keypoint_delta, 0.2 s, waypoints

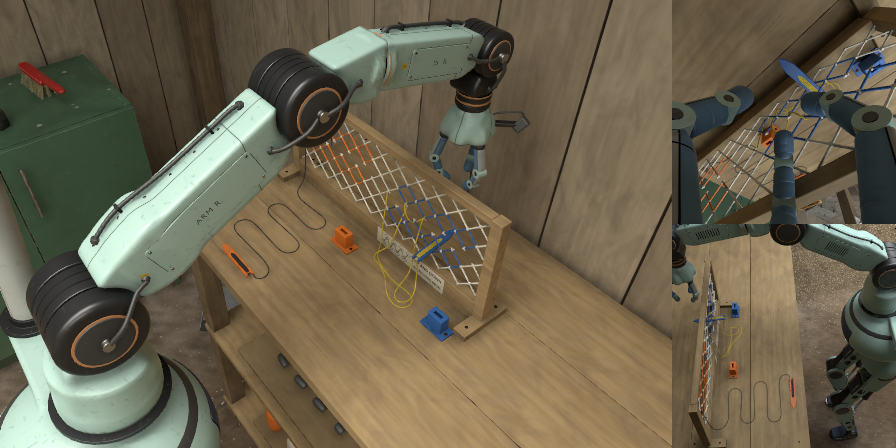R 219 691 883, -2 100 -1, -58 -2 -82, 40, tips 0 -36 147, 21 12 147, -21 12 147. Base. Camera 1742, -1 68 74, 100 1 0

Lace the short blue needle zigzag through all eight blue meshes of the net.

R503559504498502491485495490t500500500i501499500m499499500 B500500500
